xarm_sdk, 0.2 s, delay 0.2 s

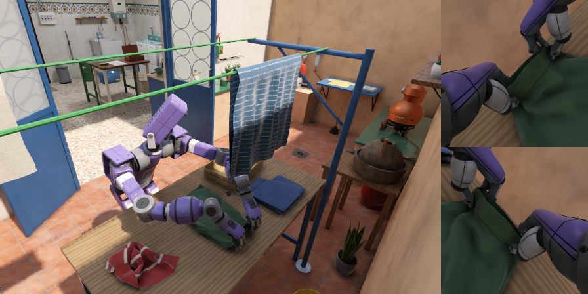R 740 -42 39, 7 2 -100, 93 36 8, 0, tips 16 47 120, 20 62 126, 3 58 124, -13 56 122. L 735 83 38, 7 -3 -100, -93 36 -8, 0, tips 14 -46 121, 20 -60 126, 3 -59 125, -13 -53 122. Base. Camera 1159 -723 995, -53 68 -50, 77 63 4
right.set_servo_cartesian([739.6, -42.2, 39.2, 175.6, 0.2, 110.9])
right.set_gripper_position(0)
right.move_thumb(16.5, 47.0, 120.3)
right.move_index(19.6, 61.9, 125.9)
right.move_middle(3.4, 58.4, 124.3)
right.move_ring(-12.7, 56.0, 122.1)
left.set_servo_cartesian([734.7, 82.8, 38.0, -175.7, 0.1, -110.9])
left.set_gripper_position(0)
left.move_thumb(13.8, -45.5, 120.8)
left.move_index(20.3, -60.3, 125.9)
left.move_middle(2.8, -59.1, 125.0)
left.move_ring(-12.9, -53.3, 122.1)
base.move(0.0, 0.0, 0.0)

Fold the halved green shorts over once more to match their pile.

right.set_servo_cartesian([721.2, -42.8, 83.1, 163.5, 0.1, 110.5])
right.move_thumb(20.5, 73.9, 104.2)
right.move_index(19.5, 34.3, 113.9)
right.move_middle(4.5, 47.8, 119.5)
right.move_ring(-12.1, 53.6, 121.7)
left.set_servo_cartesian([716.9, 83.7, 82.7, -163.8, -0.1, -110.4])
left.move_thumb(20.2, -75.6, 103.4)
left.move_index(19.9, -33.8, 114.0)
left.move_middle(4.7, -46.8, 119.1)
left.move_ring(-12.9, -52.3, 122.1)
base.move(0.0, 0.1, 0.0)
